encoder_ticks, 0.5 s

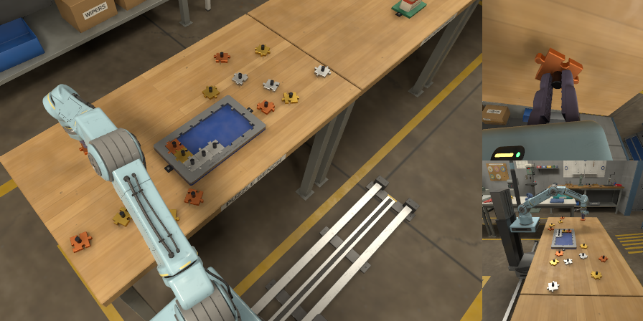R joints 10 55 11 58 -32 80 -49, 724 -65 83, 0 0 -100, -44 90 0, 13. Torso joints 504. Base. Camera -115 69 1060, 39 -38 -84, -69 -72 1
2165,2678,2170,2709,1682,2956,1488,13,504,0,0,2048

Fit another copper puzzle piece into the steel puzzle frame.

2202,2613,2118,2826,1754,2889,1805,0,503,0,0,2048
